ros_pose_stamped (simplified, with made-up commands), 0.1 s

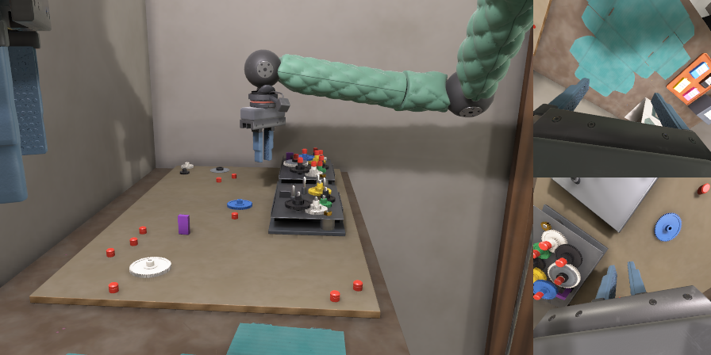R 318 -753 906, 0 0 -100, 90 43 0, 21. L 739 -13 1094, 0 0 -100, 0 100 0, 110. Base. Camera 693 297 1153, -33 -91 -26, -94 34 0
right_pose: {position: {x: 0.3178, y: -0.7528, z: 0.9059}, orientation: {x: -0.532, y: -0.847, z: -0.002, w: 0.000}}
right_gripper: {position: 0.0207}
left_pose: {position: {x: 0.7395, y: -0.0127, z: 1.0936}, orientation: {x: 0.000, y: -1.000, z: -0.001, w: 0.001}}
left_gripper: {position: 0.1100}
base: {forward: 0.0000, left: 0.0000, turn_left: 0.000}

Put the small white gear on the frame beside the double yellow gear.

right_pose: {position: {x: 0.3352, y: -0.7962, z: 0.9018}, orientation: {x: -0.600, y: -0.800, z: -0.003, w: -0.003}}
right_gripper: {position: 0.0317}
left_pose: {position: {x: 0.7394, y: -0.0126, z: 1.0935}, orientation: {x: 0.000, y: -1.000, z: -0.001, w: 0.001}}
